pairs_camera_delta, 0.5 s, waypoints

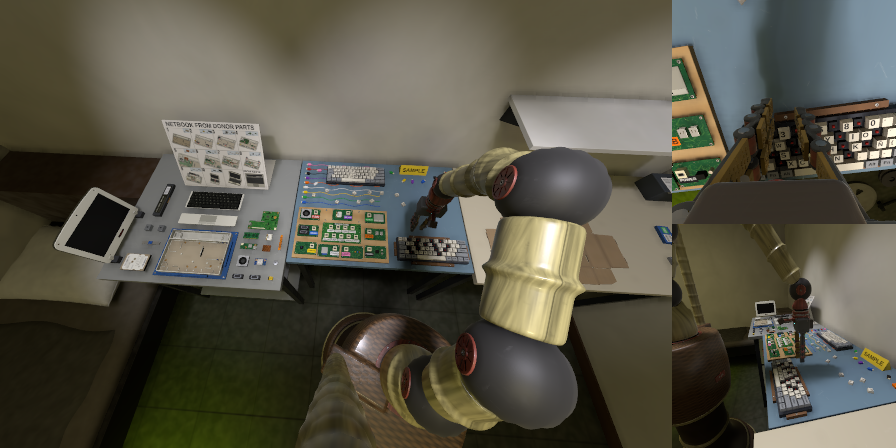R 344 7 941, 0 45 89, 99 15 -7, 26. Base. Camera 919, 0 -45 -89

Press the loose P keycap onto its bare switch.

position x=+85 y=-115 z=+73 rotation rx=+0.3 ry=+5.0 rz=+9.8 | base forward=+0 left=+0 turn_left=+0.0
